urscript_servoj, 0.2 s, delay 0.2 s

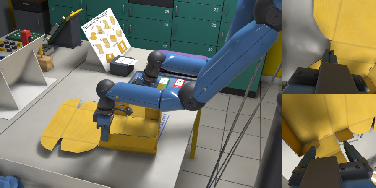R joints -18 2 101 -9 -88 -69, 497 -113 103, 30 -6 -95, 95 -4 30, 93. L joints -9 26 63 -1 -86 12, 594 133 61, 5 0 -100, 4 -100 0, 6. Torso joints 815. Base. Camera 285 1116 877, 14 -85 -51, -98 -18 2
servoj([-0.3218, 0.0404, 1.7666, -0.1560, -1.5374, -1.2119]) # right
rq_move(2) # right
servoj([-0.1656, 0.4506, 1.0988, -0.0114, -1.4961, 0.2051]) # left
rq_move(238) # left
set_torso([0.815])
set_base([0.000, 0.000, 0.0000])

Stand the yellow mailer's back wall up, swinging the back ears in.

servoj([-0.3219, 0.0370, 1.7544, -0.1671, -1.5254, -1.1722]) # right
rq_move(0) # right
servoj([-0.2136, 0.1671, 1.4804, -0.1011, -1.2712, 0.2672]) # left
rq_move(255) # left
set_base([0.000, 0.000, 0.0002])
